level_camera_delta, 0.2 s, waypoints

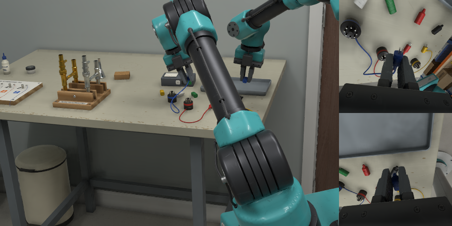R 235 622 1779, -13 99 5, 94 14 -31, 14. L 33 599 1734, 35 93 -4, 92 -36 -14, 13. Camera 699, -2 39 92, 100 5 0

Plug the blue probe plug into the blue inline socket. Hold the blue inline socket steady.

R493494505502497506486 L535500490497502481487
